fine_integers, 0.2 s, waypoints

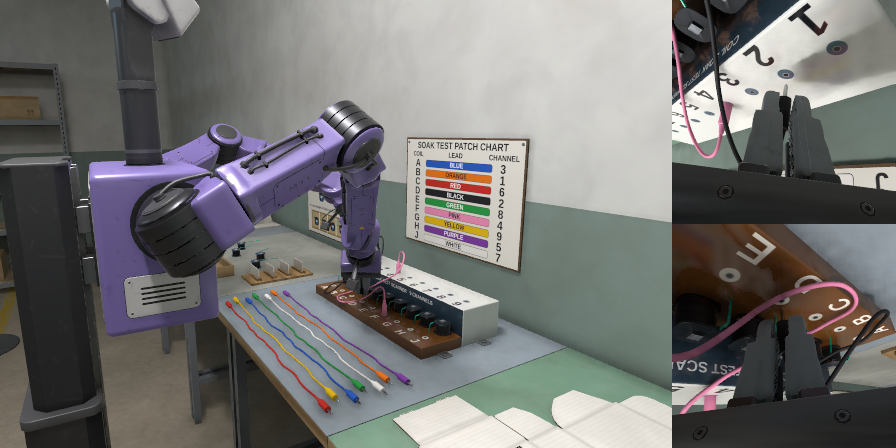R 546 84 69, 31 49 -81, -84 55 1, 10. L 659 209 130, 35 -47 -81, 80 60 0, 10. Base. Camera -32 -890 462, 45 87 -20, 89 -46 -1
54599,8378,6928,-12206,22593,3997,985,65878,20942,12954,11452,22908,-3676,986,0,0,0

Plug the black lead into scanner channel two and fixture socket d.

54603,8406,6782,-12256,22642,3891,11,65748,20967,12686,11459,22912,-3666,0,0,0,0
